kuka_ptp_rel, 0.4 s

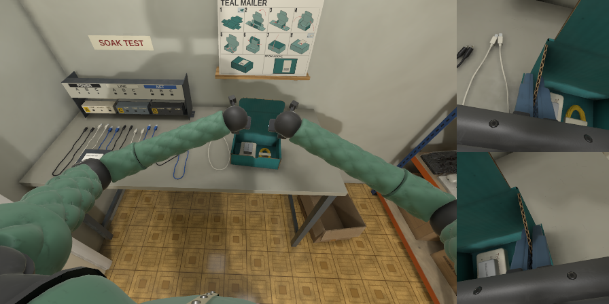R joints 50 35 -66 111 18 -81 68, 824 -89 155, 70 -2 -71, -3 -100 0, 2. L joints 45 33 -59 111 15 -85 65, 819 101 156, 70 5 -71, 8 -100 0, 2. Torso joints 780. Base. Head 10 48. Camera 144 14 736, 65 12 -75, 18 -98 0

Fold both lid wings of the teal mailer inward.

R: PTP_REL {A1 -5.63, A2 1.69, A3 -2.55, A4 3.20, A5 -21.69, A6 5.98, A7 8.19}
R: GRIP(0.0)
L: PTP_REL {A1 -5.37, A2 1.72, A3 -3.28, A4 3.00, A5 -20.97, A6 7.05, A7 7.71}
L: GRIP(0.0)
